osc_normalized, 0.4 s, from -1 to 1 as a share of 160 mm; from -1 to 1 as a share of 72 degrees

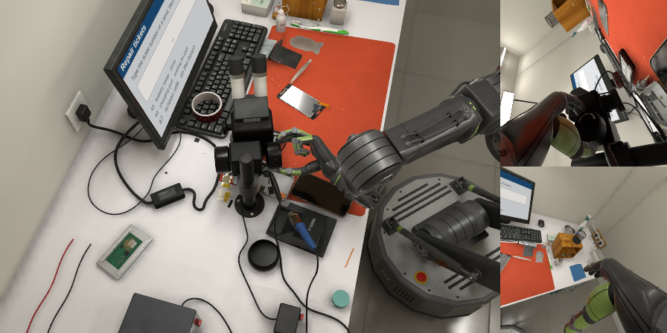R 359 28 1265, 0 0 -100, 100 0 0, 96, tips 15 -12 123, 21 106 124, 4 106 125, -13 107 122, -28 104 102. L 258 566 911, 48 88 -6, -86 45 -24, 60, tips 15 -10 125, 23 -85 126, 6 -84 125, -10 -40 65, -22 -40 59. Camera -253 903 1926, 45 -22 -87, -49 -87 -3

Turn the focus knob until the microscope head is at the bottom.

[-0.003, -0.005, 0.001, 0.000, 0.000, 0.000, -1.00, 0.000, 0.000, 0.000, 0.000, 0.000, 0.000, 0.000, 0.000, 0.000, 0.000, 0.000, 0.000, 0.000, 0.000, 0.000, -0.004, 0.006, 0.008, 0.205, 0.391, 0.014, 0.12, 0.004, -0.056, -0.013, 0.002, 0.047, -0.002, 0.000, 0.045, -0.006, 0.000, 0.000, -0.014, 0.001, -0.006, -0.008]
